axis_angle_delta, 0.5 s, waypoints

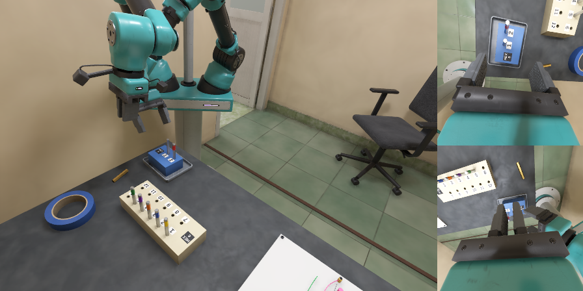R 724 -135 236, 7 -15 -99, -75 -65 4, 13. L 615 -93 141, 42 36 -83, 66 -75 1, 81. Camera 1277 34 542, -80 11 -59, 8 99 7

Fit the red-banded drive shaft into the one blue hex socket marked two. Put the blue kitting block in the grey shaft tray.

right position: 0.0 0.0 0.0; rotation: -0.14 -0.04 0.99 0.6
left position: -0.1 0.0 0.6; rotation: -0.42 0.09 -0.90 0.3
